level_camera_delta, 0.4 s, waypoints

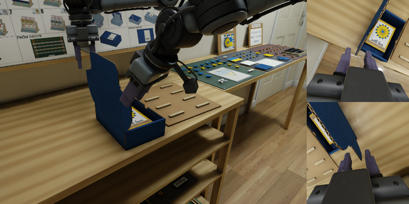R -214 218 716, 8 99 -15, -95 3 -30, 35. L -45 228 489, -45 83 34, 58 -2 81, 34. Base. Camera 423, 1 44 90, 100 -3 0

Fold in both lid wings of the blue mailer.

R512520505500504500500 L501518519500498500500 B500500500
